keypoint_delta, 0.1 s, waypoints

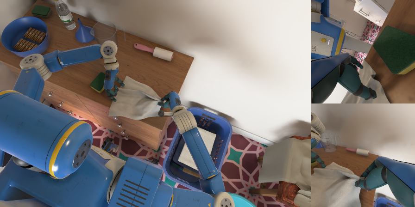R 45 910 370, -55 81 22, 35 -2 94, 0, tips 19 35 126, 17 49 125, 6 45 62. L -169 961 441, 39 91 -17, 39 0 92, 52, tips 15 -1 125, 15 -92 126, 6 -44 74. Base. Camera 1791, 2 93 37, 100 -2 0

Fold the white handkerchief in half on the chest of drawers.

R500501501t499527490i504480491m500500500 L499516499502500507500501498t500500500i500499500m500500500 B500500500
